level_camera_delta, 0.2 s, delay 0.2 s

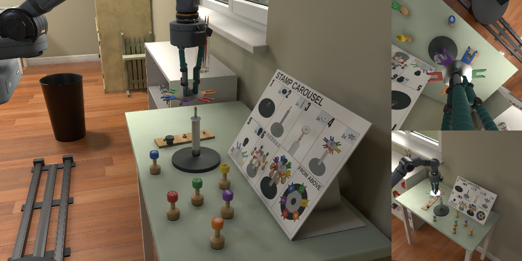R -24 363 1079, 0 100 0, -100 0 -5, 24. Camera 570, 0 42 91, 100 1 0

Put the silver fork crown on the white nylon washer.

R521503438500505500477
